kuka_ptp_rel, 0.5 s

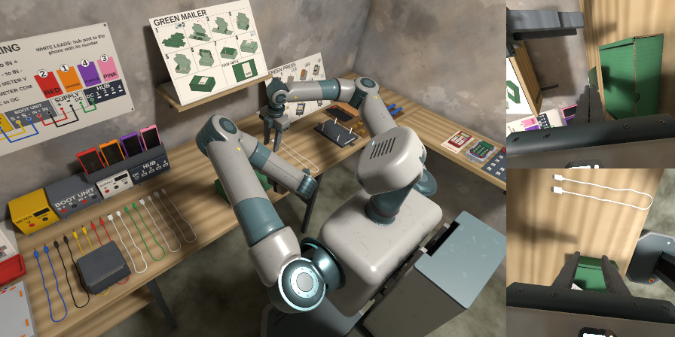R joints 100 35 -90 102 -83 93 -27, 610 -168 144, 3 0 -100, -100 -5 -3, 48. L joints 110 -6 -120 133 41 -111 54, 553 -34 146, 94 5 -35, -35 -1 -94, 0. Torso joints 597. Base. Camera -64 485 951, 54 -45 -71, -62 -78 2

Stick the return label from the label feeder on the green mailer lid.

L: PTP_REL {A1 -0.05, A2 0.09, A3 -0.02, A4 0.23, A5 -0.04, A6 -0.17, A7 0.08}
